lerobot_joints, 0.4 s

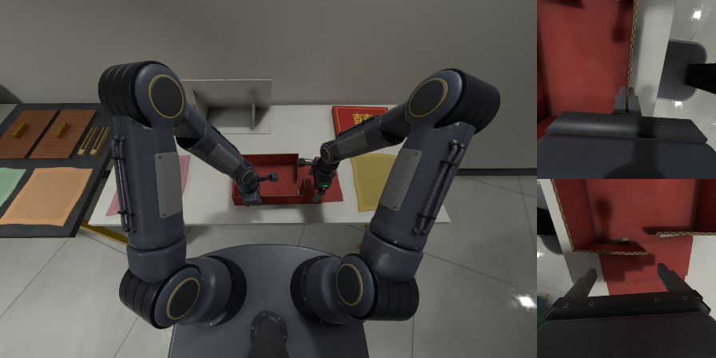R joints 2 47 -1 110 -31 26 -66, 430 -179 49, -1 11 -99, 100 2 0, 110. L joints -21 51 -4 120 -27 11 -44, 367 37 55, 3 -21 -98, -100 -3 -3, 2. Torso joints 560. Base. Head 0 60. Camera 40 -1 777, 50 0 -87, 0 -100 0
{"right_j1.pos": 2.1, "right_j2.pos": 46.8, "right_j3.pos": -1.5, "right_j4.pos": 110.0, "right_j5.pos": -30.7, "right_j6.pos": 25.8, "right_j7.pos": -66.1, "right_grip.pos": 100, "left_j1.pos": -20.6, "left_j2.pos": 50.8, "left_j3.pos": -4.1, "left_j4.pos": 120.0, "left_j5.pos": -27.1, "left_j6.pos": 11.3, "left_j7.pos": -44.2, "left_grip.pos": 2, "t1.pos": 559.8, "forward.pos": 0.0, "left.pos": 0.0, "turn_left.pos": 0.0, "pan.pos": 0.0, "tilt.pos": 59.9}

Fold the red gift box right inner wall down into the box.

{"right_j1.pos": -5.2, "right_j2.pos": 44.8, "right_j3.pos": -6.7, "right_j4.pos": 121.5, "right_j5.pos": -33.2, "right_j6.pos": 16.9, "right_j7.pos": -58.9, "right_grip.pos": 100, "left_j1.pos": -20.6, "left_j2.pos": 50.7, "left_j3.pos": -4.1, "left_j4.pos": 120.0, "left_j5.pos": -27.1, "left_j6.pos": 11.3, "left_j7.pos": -44.2, "left_grip.pos": 3, "t1.pos": 559.8, "forward.pos": 0.1, "left.pos": 0.1, "turn_left.pos": 0.0, "pan.pos": 0.0, "tilt.pos": 59.8}
